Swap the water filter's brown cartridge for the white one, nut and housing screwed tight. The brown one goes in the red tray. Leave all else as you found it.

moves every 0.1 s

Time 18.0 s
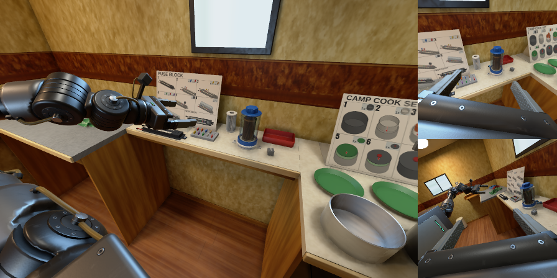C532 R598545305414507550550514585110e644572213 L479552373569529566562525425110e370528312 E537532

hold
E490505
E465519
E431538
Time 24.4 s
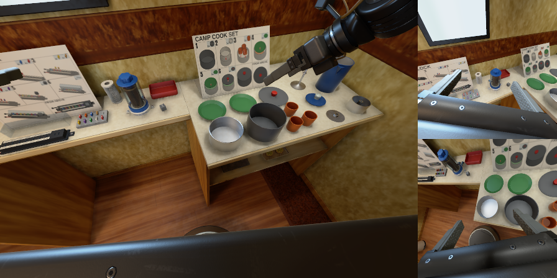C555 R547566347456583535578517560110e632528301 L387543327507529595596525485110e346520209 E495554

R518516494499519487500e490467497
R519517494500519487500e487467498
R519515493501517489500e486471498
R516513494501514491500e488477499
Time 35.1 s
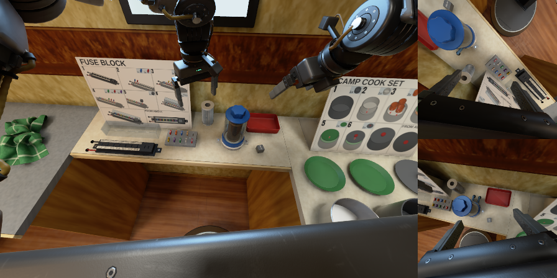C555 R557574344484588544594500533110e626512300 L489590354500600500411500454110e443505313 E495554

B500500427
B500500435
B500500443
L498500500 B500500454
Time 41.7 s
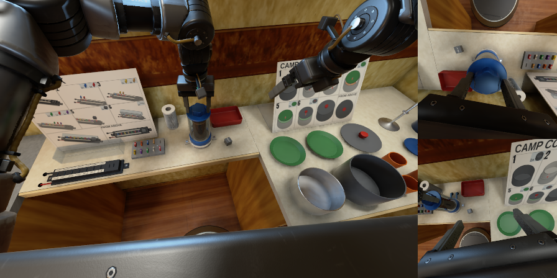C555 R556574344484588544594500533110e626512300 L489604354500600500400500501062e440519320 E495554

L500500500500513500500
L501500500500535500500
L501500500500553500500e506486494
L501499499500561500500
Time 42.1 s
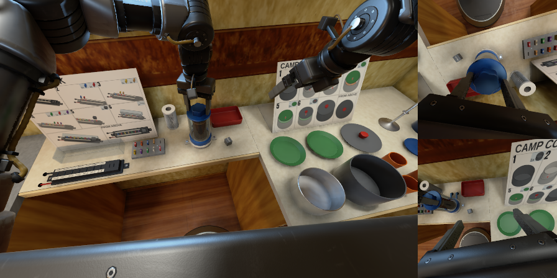C555 R556574344484588544594500533110e626512300 L489604354500600500408500538062e441517319 E495554

L500499499500562500500
L500499499500563500500
L500500500500563500500e509486493
L500499501500562500500
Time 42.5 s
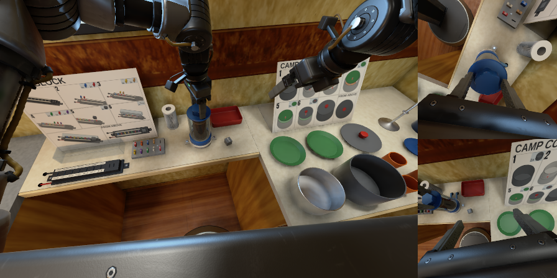C555 R556574344484588544594500533110e626512300 L489604354500600500467500594062e443511316 E495554

L500500500500562500500
L500500499500562500500e503495497
L500500500500563500500e501499499
L500500500500562500500e500501500
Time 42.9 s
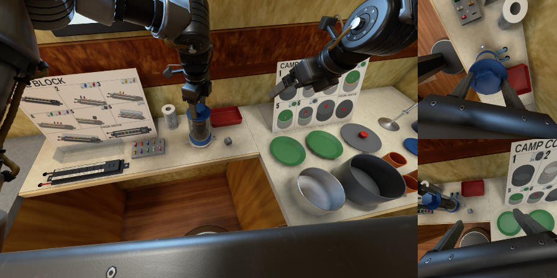C555 R556574344484588544594500533110e625512300 L489604354500600500547500588062e445508315 E495554

L500500501500562500500e500500500
L500499500500563500500e500499500
L500499500500563500500e500499500
L500500499500563500500e500501500
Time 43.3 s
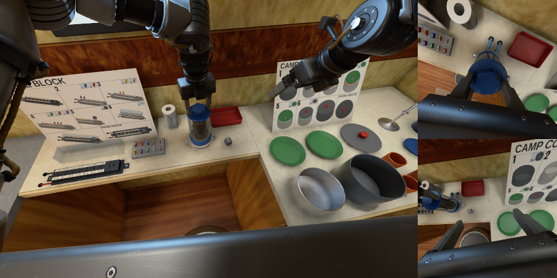C555 R556574344484588544594500533110e626512300 L489604354500600500594500534062e445508314 E495554

L500500499500563500500e500501500
L500500500500562500500e500500500
L500499500500563500500e500499500
L500500500500562500500e501499500
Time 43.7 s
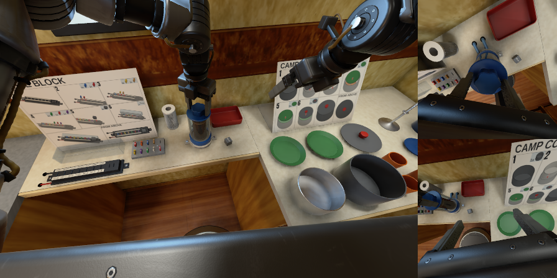C555 R556574344484588544594500533110e626512300 L489604354500600500583500444062e445508314 E495554

L500500500499563500500e501499499
L500500500499562500500e501500500
L500500500500550500500
L500500500500528500500
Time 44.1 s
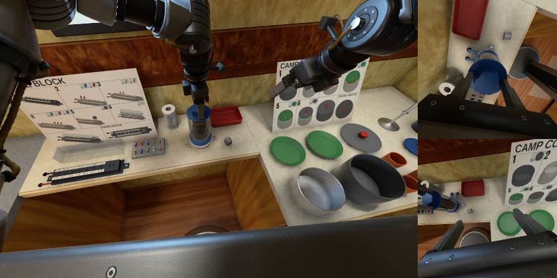C555 R556574344484588544594500533110e626512300 L490604354500600500518500402062e446508314 E495554

hold
hold
L500500499500499500476
hold
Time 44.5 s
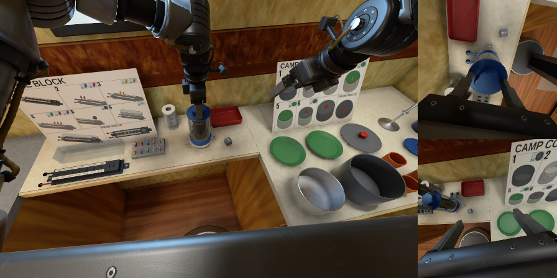C555 R556574344484588544594500533110e626512300 L490604354499600500510500401062e446507314 E495554

hold
hold
hold
hold
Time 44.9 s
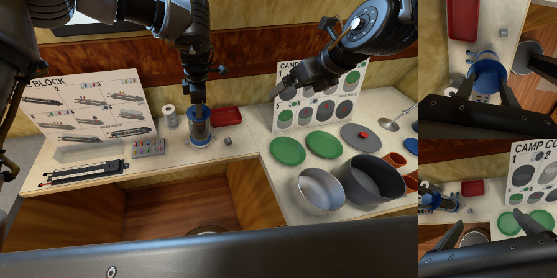C555 R556574344484588544594500533110e626512300 L490604354499600500510500401051e446507314 E495554

L500500500500488500500
L500500500500466500500
L500500500500447500500
L500499500500439500500
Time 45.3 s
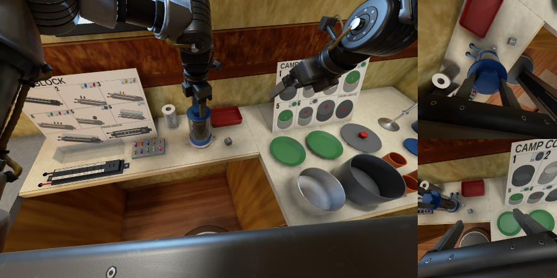C555 R556574344484588544594500533110e626512300 L490604354500600500555500417051e445510315 E495554

L500499500500438500500
L500499500501438500500
L500499500501438500500
L500500500501438500500
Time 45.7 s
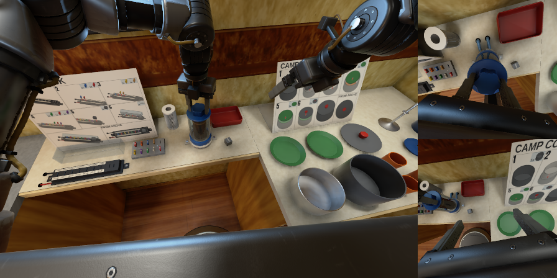C555 R556574344484588544594500533110e626512300 L490604354500600499597500474051e442516318 E495554

L500499500501438500500e497505502
L500499500501438500500
L500500499501439501500e501499499
L500499500500438501500e502498499
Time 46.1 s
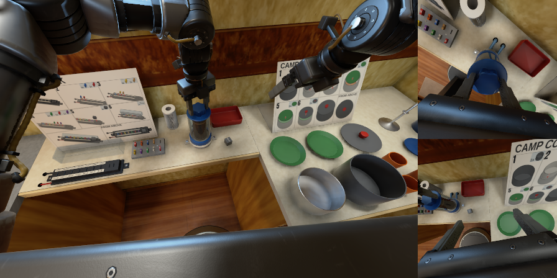C555 R556574344484588544594500533110e626512300 L489603354500600500585500553051e440518319 E495554

L501499500500438501500e503498499
L501499500500438501500e502498499
L501499500500438501500e503498499
L501499500500437501500e503499499
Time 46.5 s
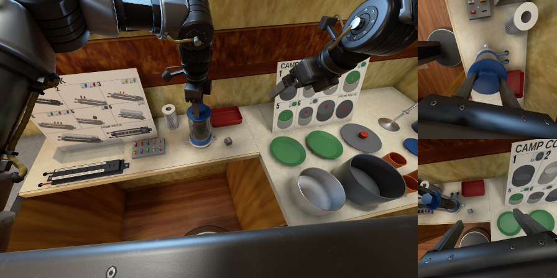C555 R556574344484588544594500533110e626512300 L490603354501600500518500598051e441517319 E495554

L501499500500438501500e503499499
L501499500500439501500e503500500
L501499500500439501500e503500500
L501499500499437501500e503500500
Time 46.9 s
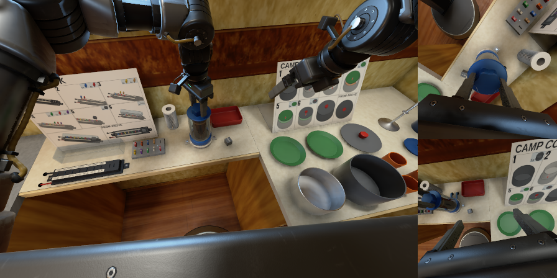C555 R556574344484588544594500533110e626512300 L490603354501600500432500573051e440517319 E495554

L501499500499438501500e503500499
L501499500499438501500
L500500500499451501500
L500500500499472500500
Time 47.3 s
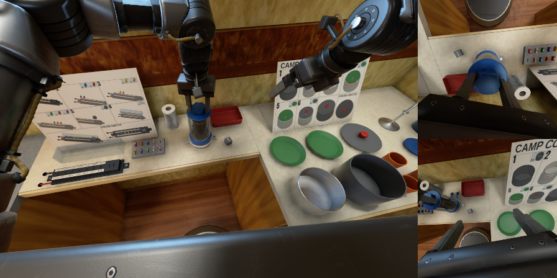C555 R556574344484588544594500533110e626512300 L490603354500600501401500514051e440519320 E495554

hold
hold
hold
L500500500499500500511
hold
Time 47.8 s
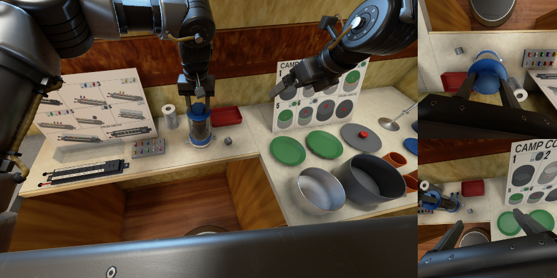C555 R556574344484588544594500533110e626512300 L489603354500600501400500506051e440520320 E495554

hold
hold
L500500500500504500500
L500499500500524500500e504491497
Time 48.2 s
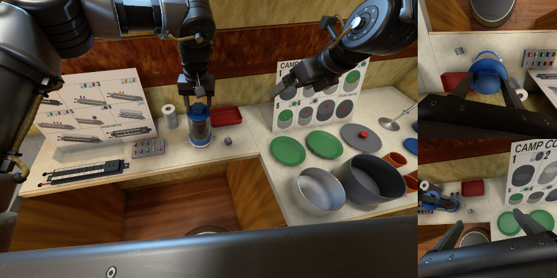C555 R556574344484588544594500533110e626512300 L489603354500600500400500507062e440520320 E495554

L500499500500545500500
L500499499500558500500
L500501499500562500500e505486494
L500500500500562500500
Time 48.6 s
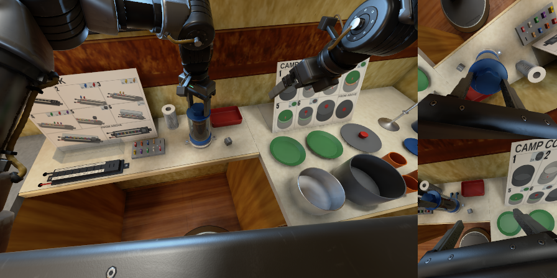C555 R556574344484588544594500533110e626512300 L490603354500600500420500560062e441515318 E495554

L499500500500563500500
L500499499500563500500
L500499500500563500500e508485491
L500500500500562500500
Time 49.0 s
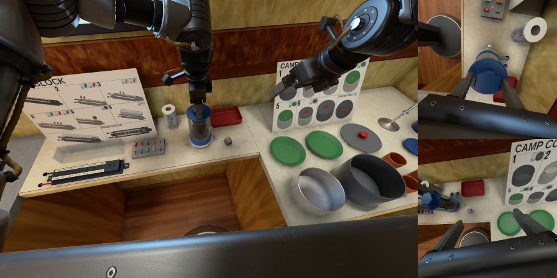C555 R556574344484588544594500533110e626512300 L490603354500600500502500600062e444510315 E495554

L500500500500562500500e506491495
L500499500500562500500e501498499
L500500500500562500500e499501501
L499501500500563500500e499501500
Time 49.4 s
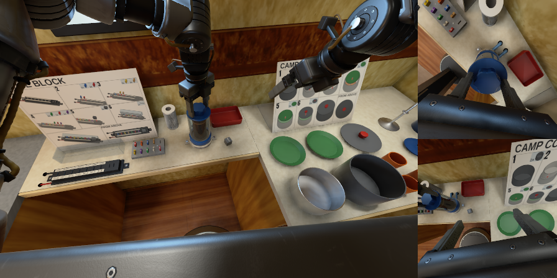C555 R556574344484588544594500533110e626512300 L490603354500600500575500566062e445508314 E495554

L499500500500563500500e500499500
L500499500500563500500e499500500
L500499500500562500500e499501501
L500500500499562500500
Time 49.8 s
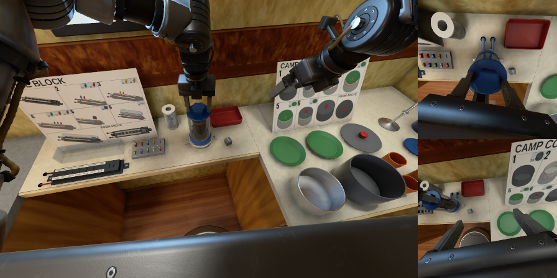C555 R556574344484588544594500533110e626512300 L490603354500600500599500488062e445508314 E495554

L500500500499563500500e501499499
L500500500500563500500e499500500
L500500499500562499500e498501501
L499500500500562500500e499500500
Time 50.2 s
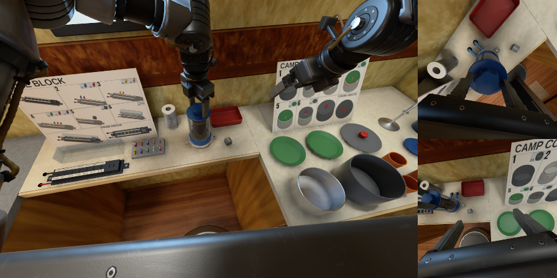C555 R556574344484588544594500533110e626512300 L490603354500600500558500418062e446507314 E495554

L500500500500559500500e499501501
L500500500500540500500
hold
hold
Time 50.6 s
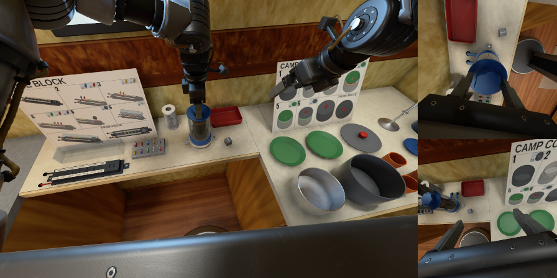C555 R556575344484588544594500533110e626512300 L490603354500600500506500400062e445508314 E495554

L500500500500500500477
hold
hold
hold
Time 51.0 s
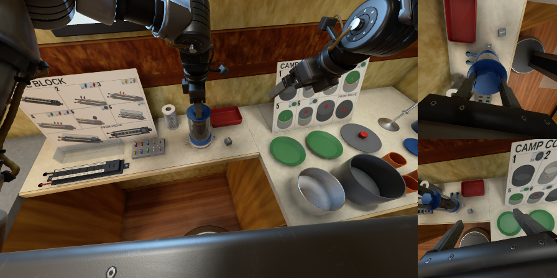C555 R556575344484588544594500533110e626512300 L490604354500600500505500400051e446508314 E495554

L500499500500496500500
L500499500500477500500
L500499500500455500500
L500499500500441500500
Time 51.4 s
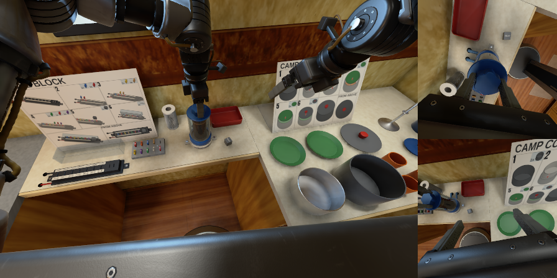C555 R556575344484588544594500533110e626512300 L490603354500600500533500406051e444510315 E495554

L500499500500438500500
L500499500500438500500
L500499499500437500500
L500499499500437500500
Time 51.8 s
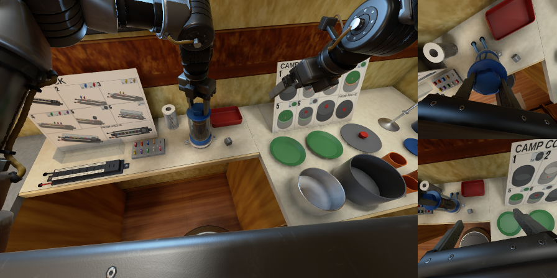C555 R556575344484588544594500533110e626512300 L490603354500600500587500451051e442515318 E495554

L500499499500437500500e498505502
L500499499500438500500e501500500
L500499499500438501500e502501500
L500499499500438501500e501500500
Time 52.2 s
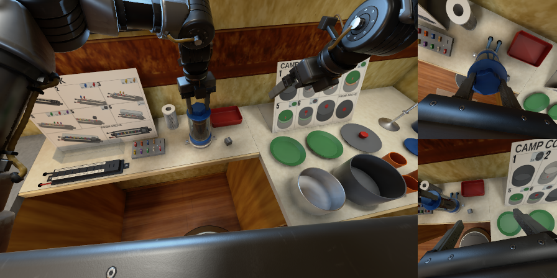C555 R556574344484588544594500533110e626512300 L489603354500600500591500542051e441517319 E495554

L501499499500438501500e502500500
L501499499500437501500e502498499
L501499499500437501500e503497498
L501499500500437501500e504499499
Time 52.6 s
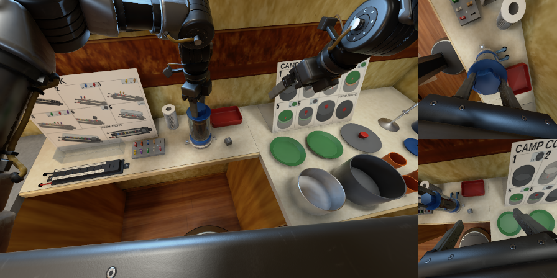C555 R556574344484588544594500533110e626512300 L490603354500600500530500595051e441517319 E495554

L501499500500437501500e503499499
L501499500500437501500e503500500
L501499500500437501500e502501500
L501499500500438501500e503499499
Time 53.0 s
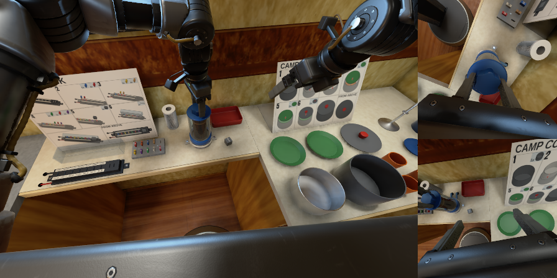C555 R556574344484588544594500533110e626512300 L490603354500600500458500591051e441517319 E495554

L501499500500438501500
L501499500500438500500e502502501
L501499500500442500500e502502501
L501499500499461500500
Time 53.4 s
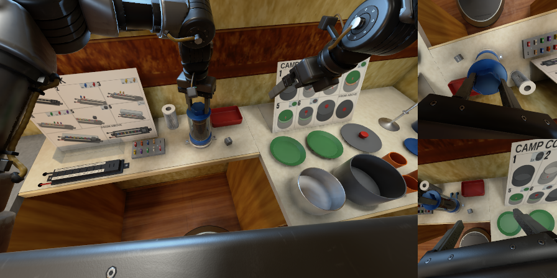C555 R556574344484588544594500533110e626512300 L490603354500600500402500521051e440518319 E495554

hold
L500500501499496500500
hold
hold
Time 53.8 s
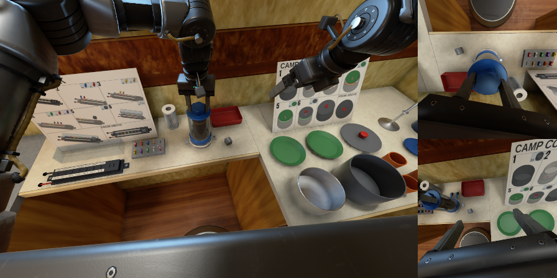C555 R556574344484588544594500533110e626512300 L489603354500600500400500506051e440518320 E495554

L500500500500500500500
hold
hold
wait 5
L500500500500500500511
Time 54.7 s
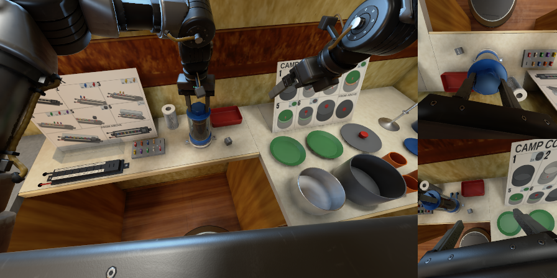C555 R556574344484588544594500533110e626512300 L489603354500600500400500505051e440518319 E495554

hold
hold
hold
L500500499500506500500
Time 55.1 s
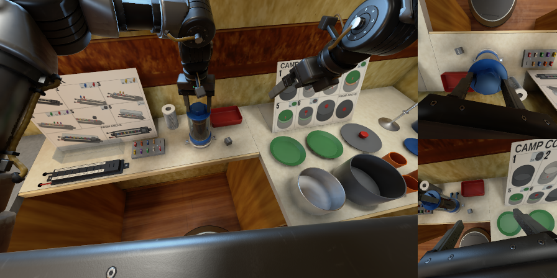C555 R556574344484588544594500533110e626512300 L489603354500600500400500505062e440518319 E495554

L500500500499526500500
L500499500499547500500
L500499501500559500500e507486494
L500499500500563500500
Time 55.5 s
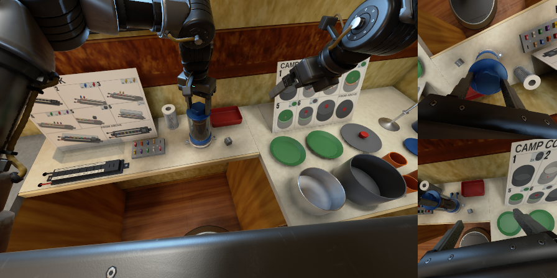C555 R556574344484588544594500533110e626512300 L490603354500600500416500554062e441515318 E495554

L500500500500563500500
L500500499500563500500e507485493
L500500500500563500500
L500499500500563500500
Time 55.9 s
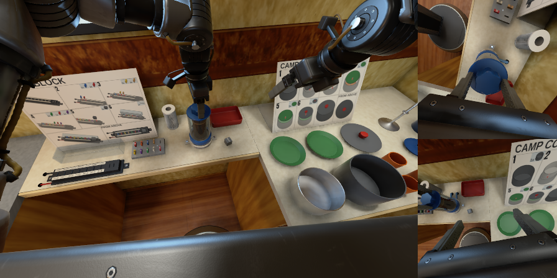C555 R556574344484588544594500533110e626512300 L490603354500600500483500599062e444510315 E495554

L500499500500562500500
L500500500500562500500e502495496
L499500500500562500500e500499499
L499500500499562499500e498501501
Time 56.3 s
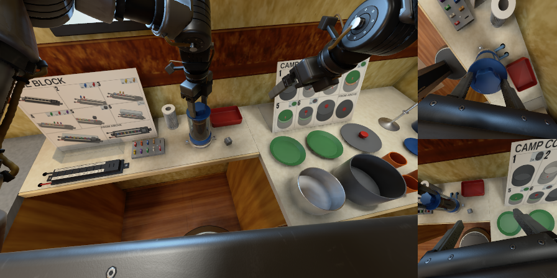C555 R556574344484588544594500533110e625512300 L490603354499600500553500585062e446507314 E495554

L500499500500563500500e499501501
L500500500500563500500
L500500499500562500500e500500500
L500499500500562500500e499500500
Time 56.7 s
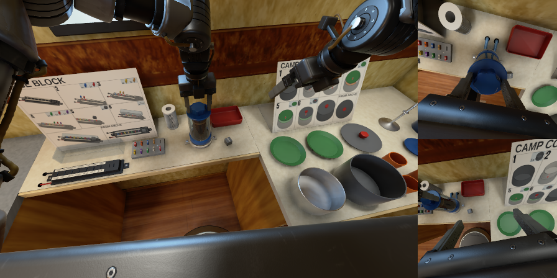C555 R556574344484588544594500533110e626512300 L490603354500600500600500507062e446507314 E495554

L500500500500562500500e498503502
L500500500500563500500e500501500
L500500500499563500500e500499499
L499500500499563500500e500499499
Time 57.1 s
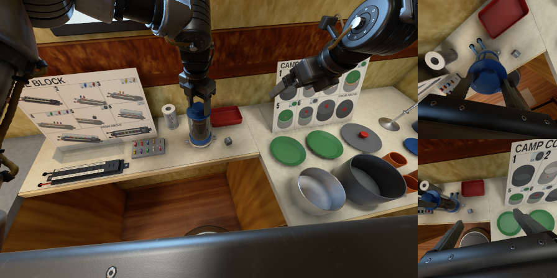C555 R556574344484588544594500533110e626512300 L490602354500600500572500430062e446507314 E495554

L500500500500562500500e500499500
L500500500500557500500e499500500
L500500500500537500500
hold
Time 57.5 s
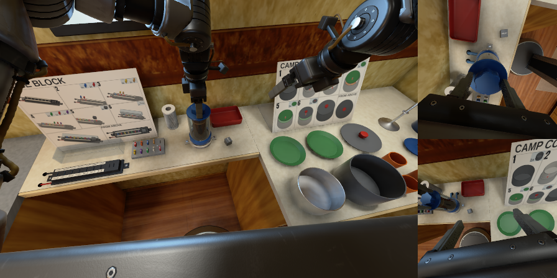C555 R556574344484588544594500533110e626512300 L490603354499600500508500400062e446507314 E495554

hold
L500500499500500500477
hold
hold
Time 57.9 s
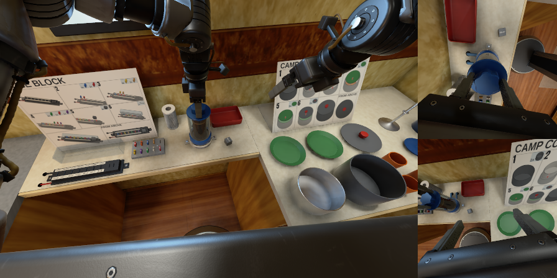C555 R556574344484588544594500533110e626512300 L490603354499600500505500400051e446507314 E495554

hold
L500499500500495500500
L500499500500474500500
L500499500500453500500
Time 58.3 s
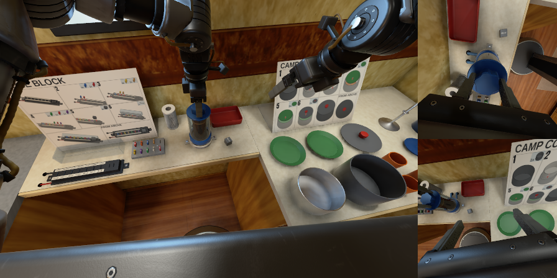C555 R556574344484588544594500533110e626512300 L490603354499600500517500401050e445508314 E495554

L500499500500440500500
L500499500500438500500
L500499499500438500500
L500499499501438500500
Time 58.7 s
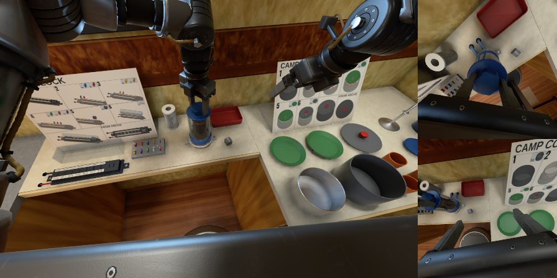C555 R556574344484588544594500533110e626512300 L490603354499600500577500436050e443513317 E495554

L500499499501437500500e494511505
L500499499501437500500e497504502
L500499499501437500500e499501501
L501499499501438500500e500500500
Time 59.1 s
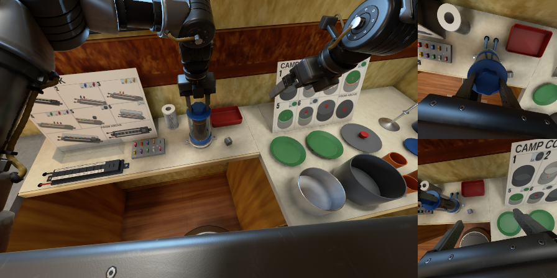C555 R556574344484588544594500533110e626512300 L489603354500600499597500525050e441516318 E495554

L501499499501438501500e500501500
L501499499501438501500e501500500
L501499499501438501500e501498499
L501498499500438501500e503496498
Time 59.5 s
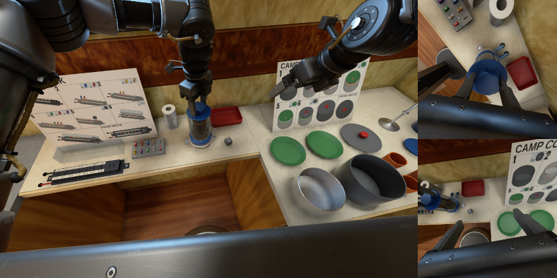C555 R556574344484588544594500533110e626512300 L490602354501600500547500588050e441517319 E495554

L501498500500437501500e503498499
L501498500500437501500e503498499
L501497500500437501500e503498499
L501497500500437501500e504498499
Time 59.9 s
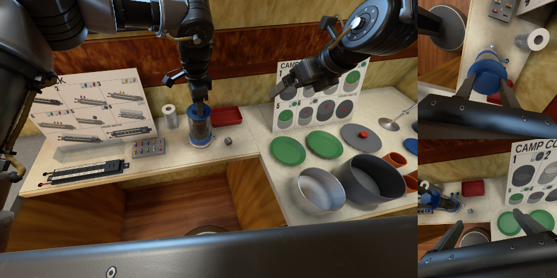C555 R556574344484588544594500533110e626512300 L490602354501600500466500594050e440516319 E495554

L501497500500438501500e504498499
L501496500500438501500e504500500
L501496500499437501500e503501500
L501497500500443501500e502501500
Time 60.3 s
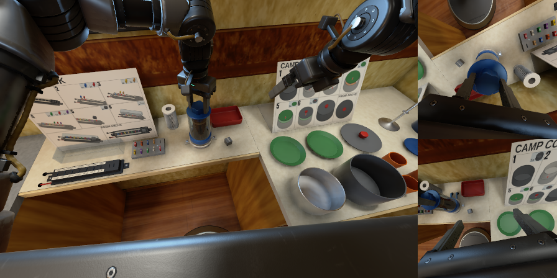C555 R556574344484588544594500533110e626512300 L490601354500600500407500537050e441516319 E495554

L500499500500463500500
hold
hold
hold
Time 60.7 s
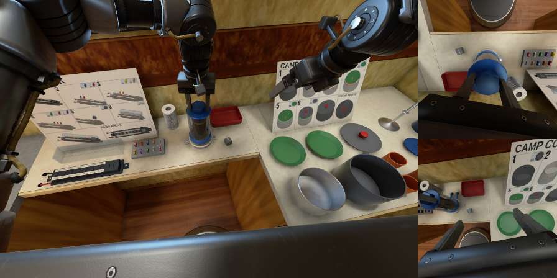C555 R556574344484588544594500533110e626512300 L490601354500600500400500506050e441517319 E495554

R499500500500501500460 L500498500
R495502500499504502460e494494502 L500493500500501500500
R488504501497510504460e488487504 L500485500500502500500
R478508503493520509460e476479508 L499470500500504500500
